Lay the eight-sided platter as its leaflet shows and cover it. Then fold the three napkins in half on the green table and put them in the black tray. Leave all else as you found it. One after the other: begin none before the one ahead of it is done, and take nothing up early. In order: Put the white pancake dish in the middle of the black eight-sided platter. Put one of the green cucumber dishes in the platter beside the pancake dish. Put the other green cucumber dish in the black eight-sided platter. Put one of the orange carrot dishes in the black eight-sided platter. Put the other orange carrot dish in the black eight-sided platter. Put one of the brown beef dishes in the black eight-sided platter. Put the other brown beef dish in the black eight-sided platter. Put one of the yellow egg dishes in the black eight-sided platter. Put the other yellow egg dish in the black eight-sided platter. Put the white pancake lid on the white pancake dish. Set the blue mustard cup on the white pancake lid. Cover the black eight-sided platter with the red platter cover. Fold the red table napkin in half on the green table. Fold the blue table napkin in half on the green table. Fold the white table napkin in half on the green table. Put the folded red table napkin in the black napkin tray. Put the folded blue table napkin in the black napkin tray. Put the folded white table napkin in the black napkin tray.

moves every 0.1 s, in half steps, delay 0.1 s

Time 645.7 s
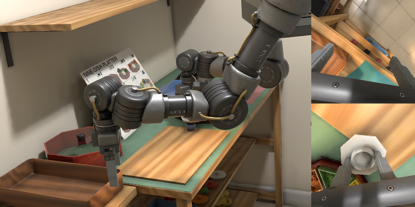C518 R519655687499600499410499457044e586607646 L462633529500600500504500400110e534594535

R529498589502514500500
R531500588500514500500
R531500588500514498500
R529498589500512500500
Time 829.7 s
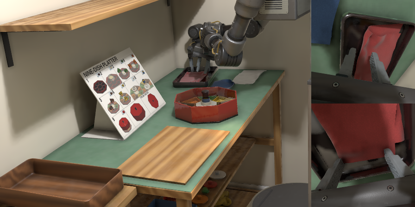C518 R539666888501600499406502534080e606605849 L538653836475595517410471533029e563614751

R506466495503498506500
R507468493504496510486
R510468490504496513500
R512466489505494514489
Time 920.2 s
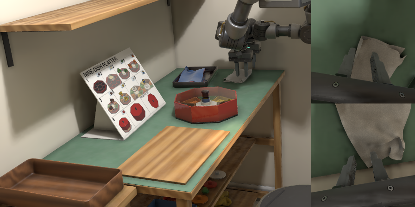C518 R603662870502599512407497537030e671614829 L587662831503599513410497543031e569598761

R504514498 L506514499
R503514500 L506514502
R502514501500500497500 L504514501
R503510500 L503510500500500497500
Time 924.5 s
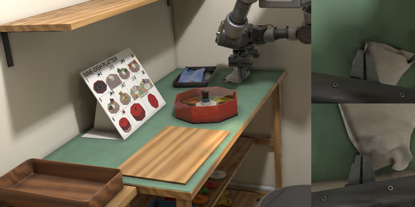C518 R602668871504599512406500535002e668614828 L587668832505599511410500543002e566597762

Le463464527
Le465464528
Le466460529
L500502500e469460529
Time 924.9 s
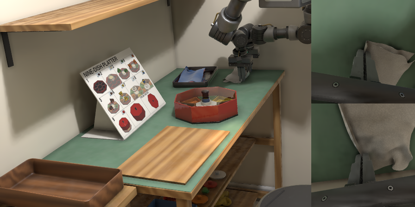C518 R602668871504599512406500535002e668614828 L587668832504599511410499543002e559590767

Le473458530
Le476458530
Le481454531
Le485454532
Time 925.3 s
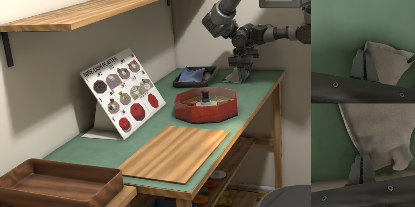C518 R602668871504599512406500535002e668614829 L587668832504599511410499543002e554582773

Le488452531
R497500500 L498500499e491464524
R497496500 L498496499
R498488499500500503500 L497488500502500501500
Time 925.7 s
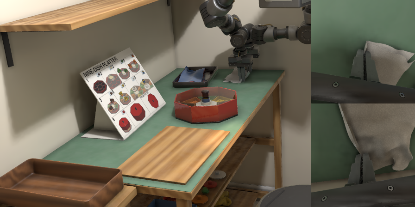C518 R602668871504599512406500535002e667614828 L587668832504599511410499543002e551573779

R500480497501502506500 L496480499505500504500
R500472497501502508500 L494472498505500507500
R497468497502502510500 L494468498505500507500
R497466497502502510500 L494466501505498507500
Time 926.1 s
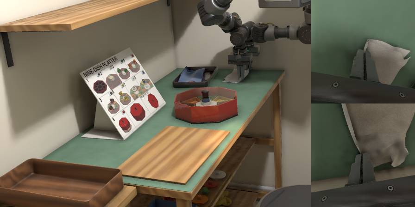C518 R602665871501599512407496536002e669614828 L586665832502599513410496543002e549571779

R497468497502504510500 L494468498507498508500
R497466497502502510500 L494468498507500508500
R498466496501502511500 L493466497507500511500
R498464496503502512500 L494464498507498511500e490474510
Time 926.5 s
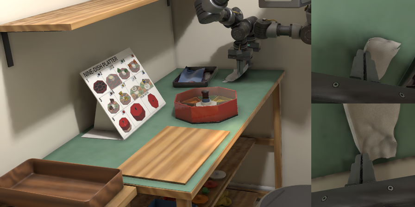C518 R601658871494599514408489537002e671614827 L585658831497598518410490542002e545569779

R497466495503502512500 L494464498510498510500e490470512
R497464497503502512500 L493464497510500510500
R497466497503502512500 L493466497507500511500
R495464496503502512500 L493466497507500511500
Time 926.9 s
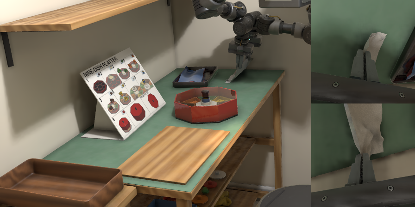C518 R601650870485598516410480538002e674615825 L583650831489597524411480540002e543564780

R495466496503502512500 L495466496508500509500e499474514
R495466496503500512500 L495466496508500509500e499462520
R495468496506500512500 L495468496507498511500e504454527
R497468498506502512500 L495468496507498511500e507456526
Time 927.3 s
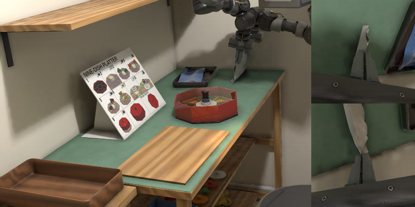C518 R600644869478596518412473539002e675615822 L582644830484594529412473539002e543558783

R498470496504502511500 L495470496507498511500e511462524
R498474496501500511500 L495472496505500509500e514468521
R497476498502500510500 L495476496505500509500e515470520
R497482498502502507500 L495482496504500508500e512474517
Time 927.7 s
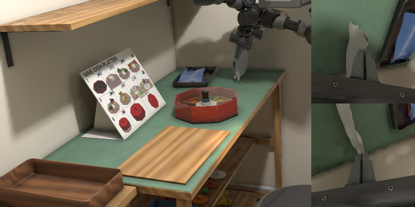C518 R599637868469593521415463538002e676615820 L581637830476591534414464537002e545550788

R498486499503502505500 L497488498e512476514
R498494499 L500494500e505482509
hold
hold
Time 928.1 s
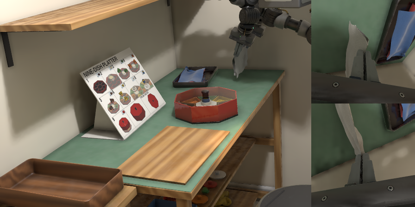C518 R599634868466591522417459538002e677615819 L581634829473590535416460536002e547546791

hold
R500500500
hold
hold
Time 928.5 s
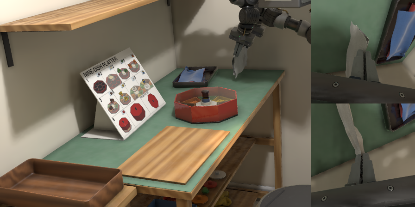C518 R598634868466591522417459538002e677615819 L580634829473590535416460536002e547545791

hold
hold
R500502500 L498502499
R498504499 L498504499e506492505
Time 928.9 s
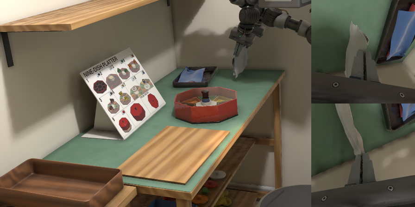C518 R599634868466591522417459538002e677615819 L580634829473590535416460536002e547545791

R497510500 L496510499499498502500e508494506
R496514502 L494514501
R495518503 L494518501497498503500
R490520502 L492520501
